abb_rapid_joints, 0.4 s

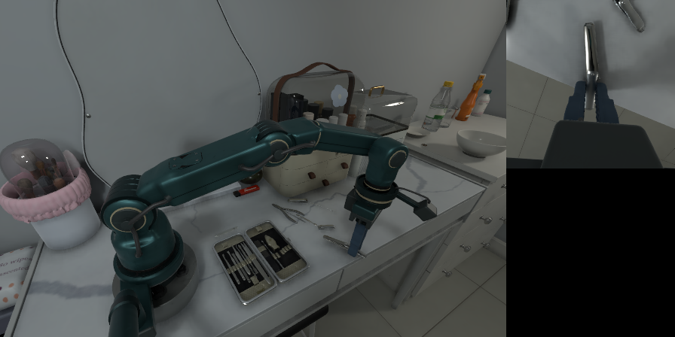R joints 12 65 39 0 76 -121, 392 -123 773, 0 0 -100, 94 34 0, 11. Camera 41 -320 1180, 39 76 -52, 89 -45 0
MoveAbsJ [11.7,65.1,39.0,-0.1,75.8,-121.3], vmax, fine, tool0;
g_MoveTo 10.7;

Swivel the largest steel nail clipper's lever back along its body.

MoveAbsJ [14.4,65.5,37.1,-0.1,77.3,-133.9], vmax, fine, tool0;
g_MoveTo 0.0;
